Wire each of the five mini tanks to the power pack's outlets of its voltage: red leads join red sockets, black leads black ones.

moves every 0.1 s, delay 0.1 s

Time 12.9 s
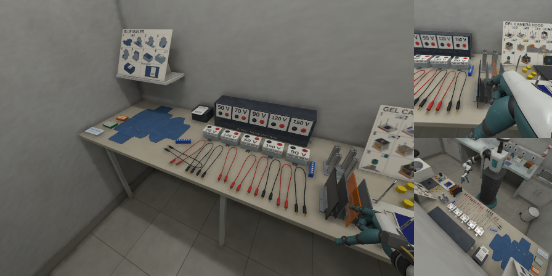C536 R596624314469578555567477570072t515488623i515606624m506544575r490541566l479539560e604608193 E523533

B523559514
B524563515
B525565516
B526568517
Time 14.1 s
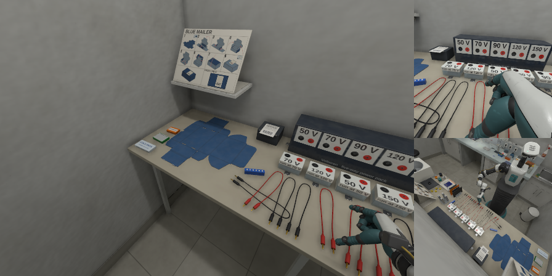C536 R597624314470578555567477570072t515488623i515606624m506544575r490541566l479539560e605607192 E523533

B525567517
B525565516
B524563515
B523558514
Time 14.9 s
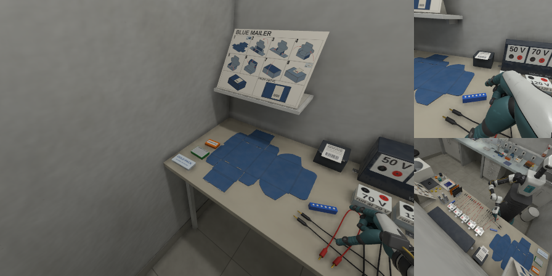C536 R597624314470578555568477570072t515488623i515606624m506544575r490541566l479539560e604607194 E523533

B514536509
B512531508
B510525506
B508520505
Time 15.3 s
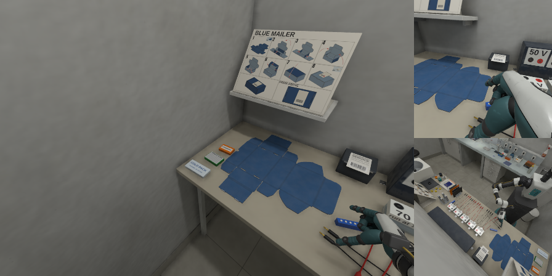C536 R597624313470578555567477570072t515488623i515606624m506544575r490541566l479539560e606607192 E523533

R499498499 B506514503
B504509502
hold
hold
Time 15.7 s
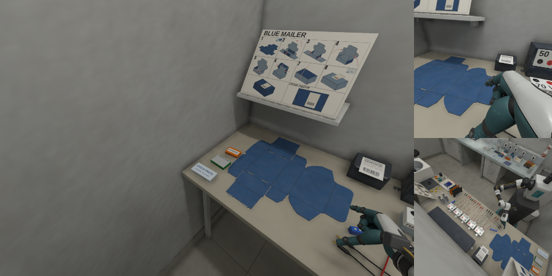C536 R597624313470578555568477570072t515488623i515606624m506544575r490541566l479539560e606607192 E523533

hold
E495503
E474517
E442537
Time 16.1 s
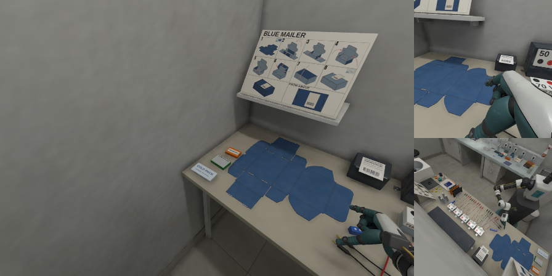C536 R597624314469578555567477570072t515488623i515606624m506544575r490541566l479539560e605607193 E523533

E408559
E383575
E374581
E384575
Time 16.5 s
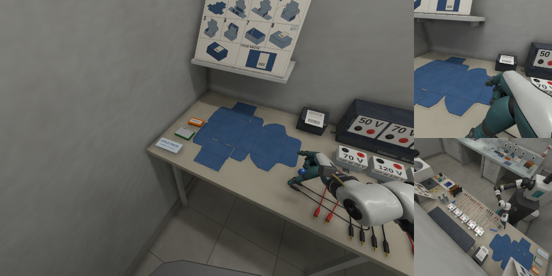C548 R567620341455578543543477587072t515488623i515606624m506544575r490541566l479539560e611603227 E505544

E412557
hold
hold
hold
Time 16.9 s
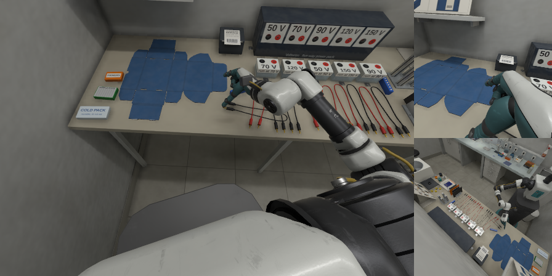C564 R515616362441578520503477597072t515488623i515606624m506544575r490541566l479539560e603598277 E481560

hold
hold
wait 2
R508507495497502495500t500509502i500491502
R518517490494505490500t500512502i500489502
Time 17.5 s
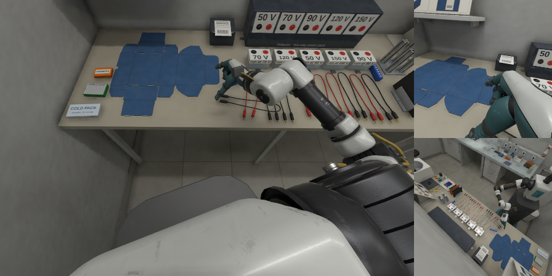C564 R513615362440578519502477597072t515488623i515606624m506544575r490541566l479539560e602598279 E480560

R528532486489510488500t500513501i500487500
R530542486486513490500t500509498i500489494
R524546489485514495500t500508494i500495498
R515541493487512499500t500504496i500498496
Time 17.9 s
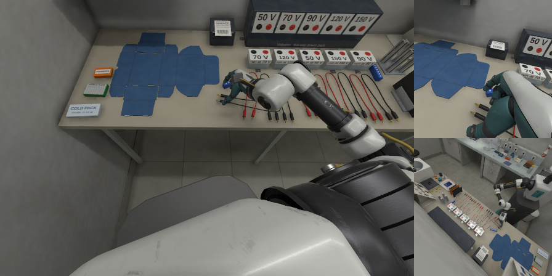C564 R522626358452587515510488599049t515503625i515589624m506544575r490541566l479539560e605595277 E480560

R506526496492507501500t500505500i500496500m500500499
Rt501519502i502479495m500500497r500500498l500501498
Rt499500498i499500498m500499500r500499500l501500500
Rt498495496m500500501
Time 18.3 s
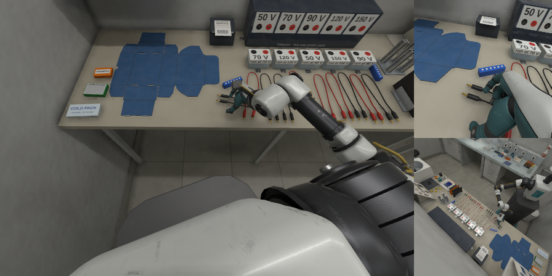C564 R526638356454588510520500598034t515512623i516580621m506544573r490541566l479539559e603599274 E480560

Rr500500501l500500501
Rt500496498i500504500
hold
R499498500
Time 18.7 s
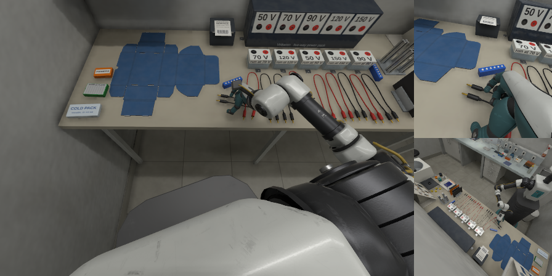C564 R526638356454588510520500598042t514508619i515586619m506544574r490540566l479539560e603599274 E480560

hold
hold
R499499500
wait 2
R491504501
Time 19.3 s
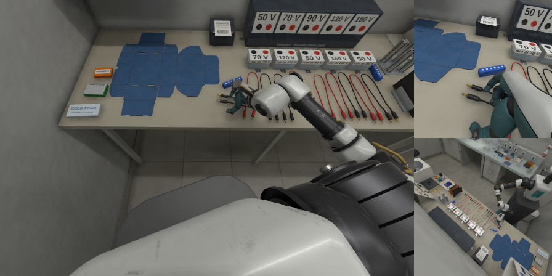C564 R526638356454588510520500598042t515508618i515586619m506544574r490540566l479539560e603600274 E480560

R483509502500499500500
R480514502
R486514502
R493512501
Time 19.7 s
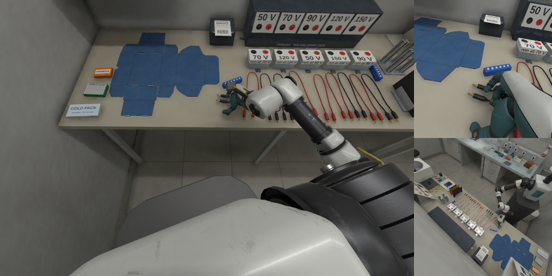C564 R521642357454588509519500598042t515508618i515586619m506544574r490540566l479539560e594609272 E480560

R497508499
R499504496
R498501492
R497501488
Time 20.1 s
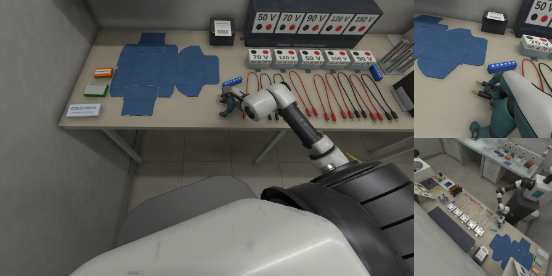C564 R520644357454588509519500598041t515509618i515586619m506544574r490540566l479539560e593611271 E480560

R497501485t499498500
R497501486
R498501488t499497501
R498501492t498497501
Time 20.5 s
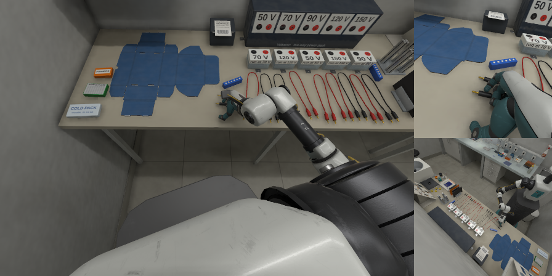C564 R519644353454588509519500598042t516509618i515587619m506544574r490540566l479539560e594610268 E480560

R499501496
Rt497497500
hold
hold
R501501500500495499500t498504493i500494492
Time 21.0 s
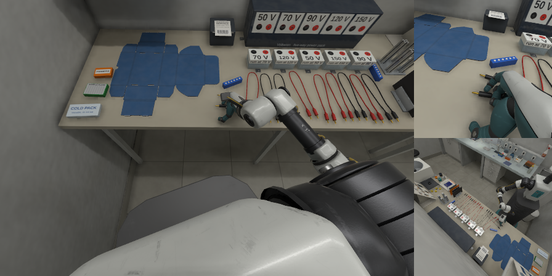C564 R519644351454588509519500598042t516508618i515587619m506544574r490540566l479539560e595610268 E480560

R501502502500490499500t499505492
R502502505500486500500t499505492i500496492
R500502507500487501500t501505494i501496495
R499503507500491500500t501505496i501496497
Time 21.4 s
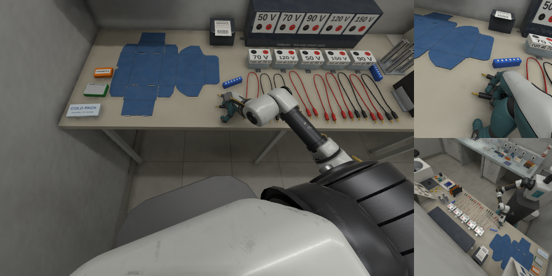C564 R520646352453588503507500600034t515513610i515580610m506544574r490540566l479539560e596608269 E480560

R498503505t501505497i501496498
R498502503t501504499i501496499
R499502502t501505500i501495500
R500501503i500495500
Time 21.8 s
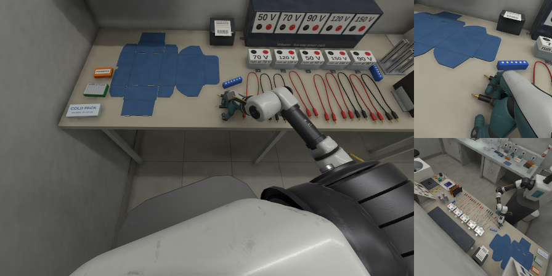C564 R519647354453588500501500600025t516519606i517574607m506544574r490540566l479539560e595610270 E480560

R500501503i500495500
R500501504t500502500i500495500
R499502504i501495500
R500502504t499504500i500495500
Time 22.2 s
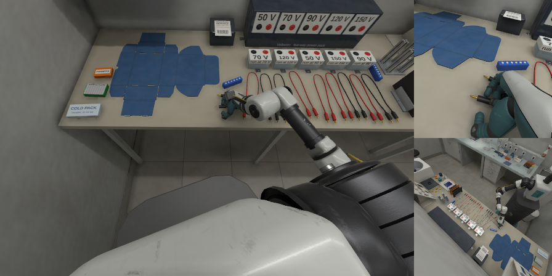C564 R520648355453588500501500600019t518522607i517569607m506544574r490540566l479539560e594610271 E480560

R500502503t499504500i500495500
R500502503t499504500i500496500
R500502503500500500500t499504500i500495500
R500502502t499504500
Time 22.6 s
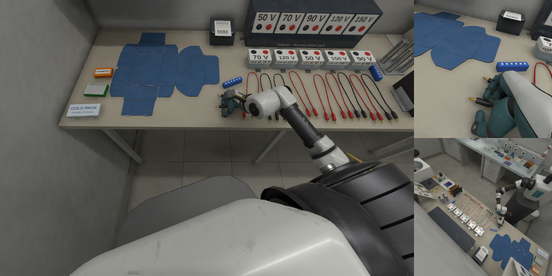C564 R520648357453588500501500600013t518526606i518563607m506544574r490540566l479539560e593610271 E480560

R500502502t499504501i500496501
Rt499504501i500496501
R500502501t499504500i500496500
Rt500504500i501495500
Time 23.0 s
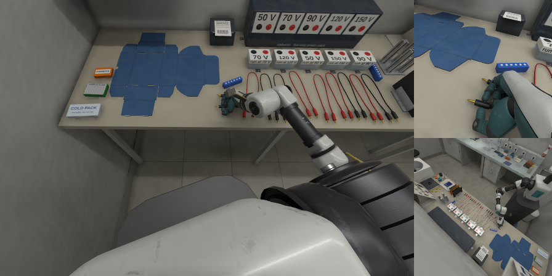C564 R520648358453588500501500600005t518531606i518558608m506544574r490540566l479539560e593611272 E480560

Rt500504500i501495500
Rt500504498i501496498r500500499
Rt501517491i503486490m500500497r500500497l500500498
Rt503527482i505477480
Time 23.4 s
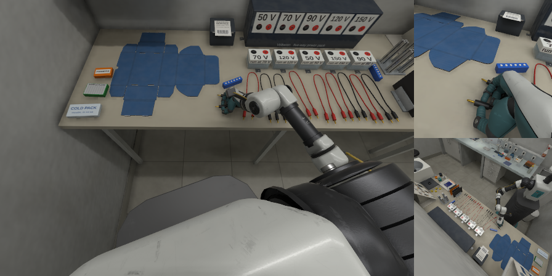C564 R520648358453588501501500600001t519533606i519555608m506544574r490540566l479539560e593611272 E480560

R499502499t503529479i506475477m500500497r500500497l501500497
Rt504529479i507473477m500500497r500500497
R494499499500500500500m500500497r500500497l501501498
R483495498500499501500m500500497r500500497l501501498
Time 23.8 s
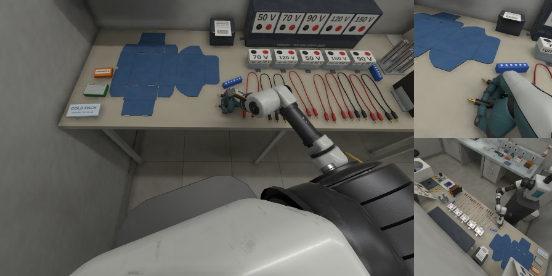C564 R520648358453588501501500600000t518536605i519555607m506544570r490540562l479539557e593611272 E480560

R469491497499497505500m500500497r500500497l500500498
R457487496498495511500t504527480i507473477m500500497l500500498
R451485496497493515500t503523484i506476481m500500497r500501497l500500498
R448484496497492518500t503519487i505479485m500500497l500501498
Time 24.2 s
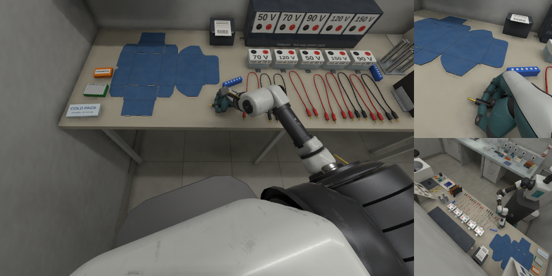C564 R508645357446584497497501600000t518536606i519555608m506544566r490540559l479540554e582618272 E480560

R448483496497491519500t502516490i504482488m500500497r500501497l500501498
R450482496497491519500t501513492i503485490m500500497l500501498
R451479496497491518500m500501498r499501499
R452476496497491518500
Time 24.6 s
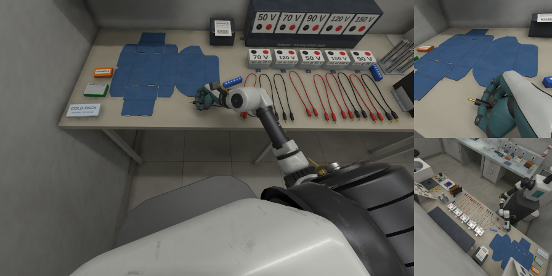C564 R488638355428568487485503599000t518535606i519555608m506544562r491541556l478541551e567624273 E480560

R453472495497492517500
R456468495497492516500t502514492m500501501r500502500
R459464495497493515500
R463460496498494513500
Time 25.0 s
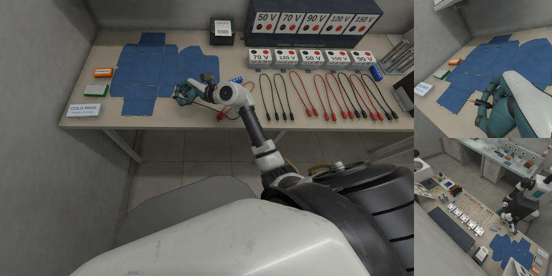C564 R471627354417551476474503596000t517535606i519555608m506545562r490543556l478541551e552627276 E480560

R468456495498495511500
R473451495499496508500
R478448495499497505500t503516491i503484489
R483445496t503519489i504481487
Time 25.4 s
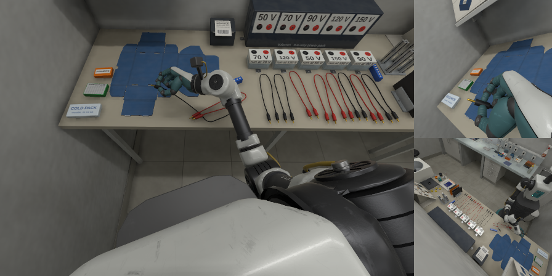C564 R459611352413539469467501594000t517535606i519555608m506546563r490543556l478541551e542625281 E480560

R489448496500500501500t504522486i505479484
R494453496t504524483i506477481
R497467497t504527480i506475478
R498481498t504527481
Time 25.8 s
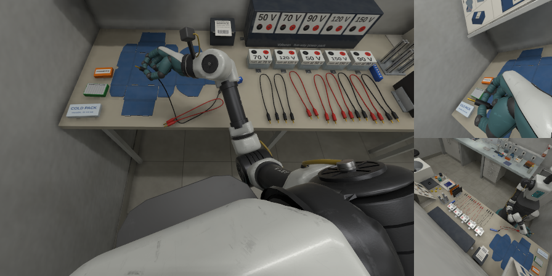C564 R456592351413537469467501594000t518535606i519555608m506546563r490543556l478541551e538622289 E480560

Rt503523485i505478482m500500499r500501499l500501499
Rt503519489i505481486m500500498r499501498
Rt502515491i503484489
Rt502514492i503485490
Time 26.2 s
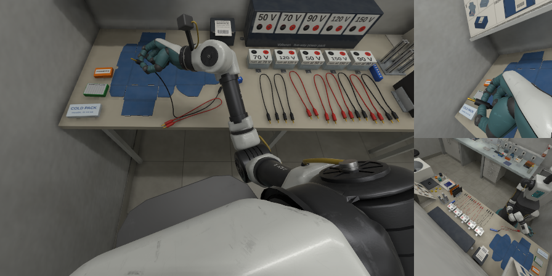C564 R455590351413537469467501594000t518535606i519555608m506546561r490544555l478542550e538622289 E480560

Rm500500501r500500501l500500501
R500499498
R500499497
hold
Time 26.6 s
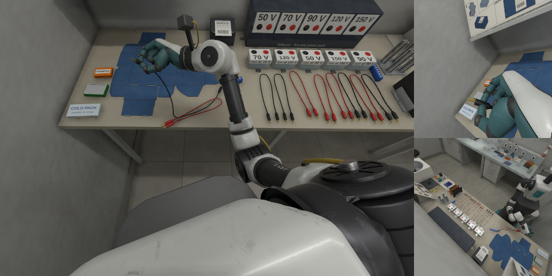C564 R455590351413537469467501594000t518535606i519555608m506546562r490544555l477542550e538622289 E480560

hold
hold
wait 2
R501500511500501499500
R502502524500503498500
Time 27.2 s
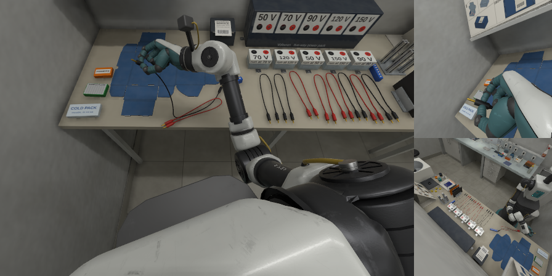C564 R455590351413537469467501594000t518535606i519555608m506546562r490544555l477542551e538622289 E480560

R503504535500505497500
R504506539500506497500
R504507541501508496500
R504508541501509495500
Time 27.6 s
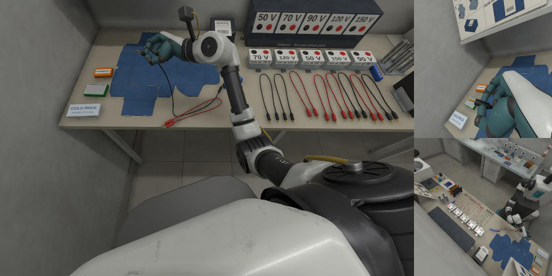C564 R457593366412541475474502597000t518535606i519555608m506546562r490544555l477542551e539617297 E480560

R504508540501510495500t503517490i504483488m500500501r500499500
R505510539501510494500t503520488i504480485
R505511539501511494500t503523485i505478482
R505512539501512494500
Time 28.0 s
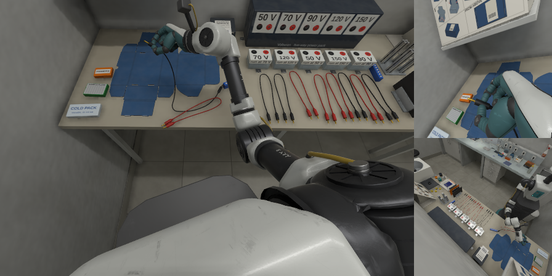C564 R459597380413547485485503599000t518535606i519555608m506546563r490543556l477542551e538614301 E480560

R504513538500512494500
R504514538501512494500t504526482i506476479
R504516537501511494500t504528479i507474476
R505518537501511494500t504529478i507473475
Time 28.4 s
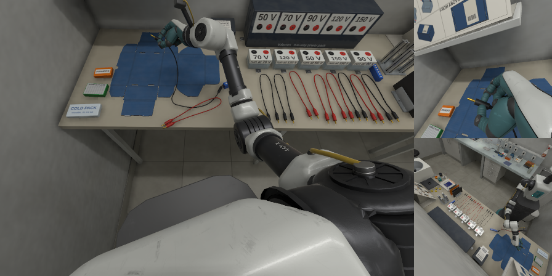C564 R461604397416554500501503600000t518536606i519555608m506546563r490543556l477542551e536608307 E480560

R505518536501511494500
R505519535501510494500
R505520534500510495500
R505521534500509495500
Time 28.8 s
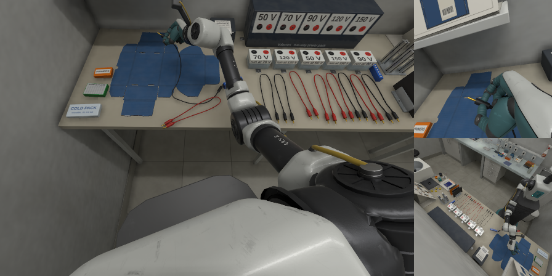C564 R463612412421560510514502599000t518536606i519555608m506546563r490543556l477542551e533603312 E480560

R505520531501507496500
R504518526501505497500
R503511516
R501503506500502499500
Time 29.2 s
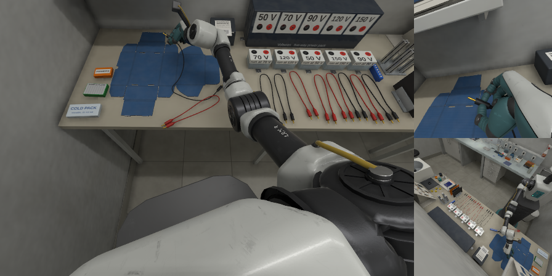C564 R465619422424563516521501598000t518536606i519555608m506546563r490543556l477542551e530595317 E480560

Rt504526480i507473476
Rt503523484i506476480m500500499r500501499l501500499
Rt503519488i505479484m500501497r500501498l500501498
Rt502515491i504482487
